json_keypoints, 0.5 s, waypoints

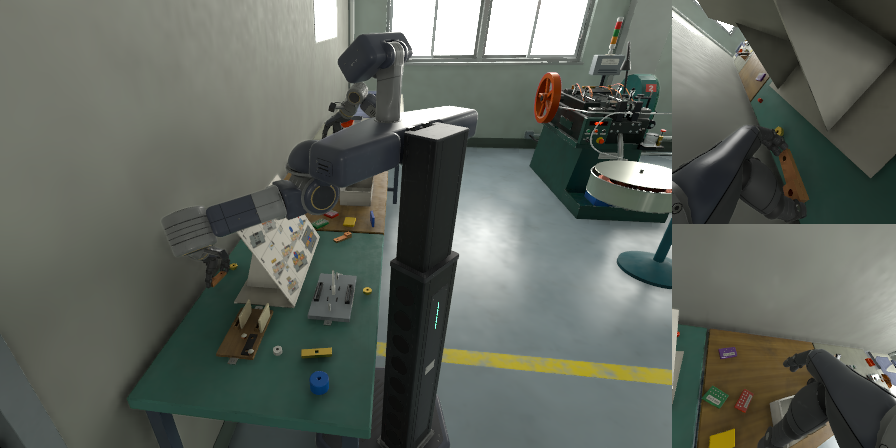R 532 -279 361, 0 0 -100, 100 0 0, 96, tips 15 -12 123, 23 106 124, 6 106 125, -10 40 66, -21 39 60. L 458 340 58, 13 6 -99, -48 87 0, 74, tips 15 0 125, 24 -89 126, 6 -88 125, -10 -42 56, -22 -42 51. Base. Camera -577 754 805, 64 -60 -47, -69 -72 -2
{"right": {"points": [532.7, -279.3, 481.0, 474.4, -279.1, 361.1, 590.4, -279.1, 360.8], "thumb": [15.0, -12.3, 123.0], "index": [23.2, 105.5, 124.3], "middle": [6.1, 106.3, 125.3], "ring": [-10.1, 40.1, 66.5], "little": [-21.1, 39.4, 59.7]}, "left": {"points": [442.6, 332.4, 176.5, 435.0, 381.0, 57.5, 480.3, 299.2, 57.9], "thumb": [14.9, 0.1, 124.7], "index": [24.2, -88.7, 125.6], "middle": [6.5, -88.2, 125.1], "ring": [-9.7, -41.9, 56.0], "little": [-21.9, -41.8, 50.7]}, "base": [0.0, 0.0, 0.000]}

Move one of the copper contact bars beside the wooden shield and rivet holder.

{"right": {"points": [532.6, -279.4, 480.9, 474.3, -279.2, 361.0, 590.3, -279.2, 360.8], "thumb": [14.9, -12.0, 123.1], "index": [22.6, 105.6, 124.3], "middle": [5.4, 106.3, 125.3], "ring": [-10.2, 40.3, 66.5], "little": [-20.8, 39.3, 59.6]}, "left": {"points": [343.1, 428.0, 165.1, 334.2, 469.9, 46.2, 379.1, 405.0, 46.2], "thumb": [16.3, -21.9, 124.8], "index": [22.8, -74.3, 125.1], "middle": [6.3, -79.0, 124.0], "ring": [-9.8, -41.4, 56.2], "little": [-21.3, -41.0, 51.5]}}
